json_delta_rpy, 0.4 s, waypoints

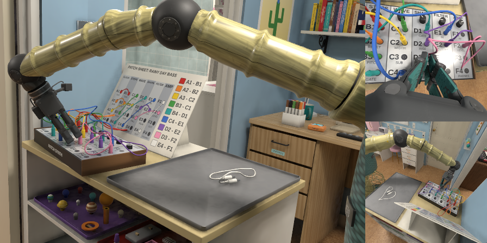R 923 -364 897, -41 -36 -83, -66 75 0, 5. Base. Camera 329 594 1217, 25 -94 -23, -96 -27 8

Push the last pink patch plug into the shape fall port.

{"arm": {"position": {"x": 0.2, "y": -0.2, "z": -0.4}, "grip": 0.18}}
